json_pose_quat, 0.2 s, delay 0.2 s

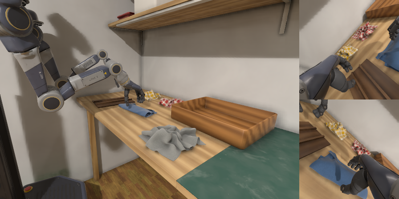R 545 -73 813, 5 2 -100, 96 28 6, 64, tips 15 7 125, 21 86 126, 4 86 125, -13 87 122, -28 89 109. L 555 170 867, 1 -1 -100, -99 13 -1, 30, tips 15 -24 124, 24 -69 126, 7 -69 125, -10 -40 66, -22 -39 59. Base. Camera 226 -893 1070, 44 86 -27, 89 -46 1
{"right": {"position": [0.545, -0.073, 0.813], "rotation": [0.017, 0.601, 0.799, 0.023], "gripper": 0.064, "thumb": [0.015, 0.007, 0.125], "index": [0.021, 0.086, 0.126], "middle": [0.004, 0.086, 0.125], "ring": [-0.013, 0.087, 0.122], "little": [-0.028, 0.089, 0.109]}, "left": {"position": [0.555, 0.170, 0.867], "rotation": [0.000, 0.659, -0.752, 0.005], "gripper": 0.030, "thumb": [0.015, -0.024, 0.124], "index": [0.024, -0.069, 0.126], "middle": [0.007, -0.069, 0.125], "ring": [-0.010, -0.040, 0.066], "little": [-0.022, -0.039, 0.059]}, "base": [0.000, 0.000, 0.000]}

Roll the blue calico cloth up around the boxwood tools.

{"right": {"position": [0.541, -0.068, 0.801], "rotation": [0.016, 0.600, 0.799, 0.023], "thumb": [0.015, 0.008, 0.124]}, "left": {"position": [0.553, 0.171, 0.868], "rotation": [0.001, 0.659, -0.752, 0.004], "middle": [0.006, -0.069, 0.125], "little": [-0.021, -0.039, 0.059]}}
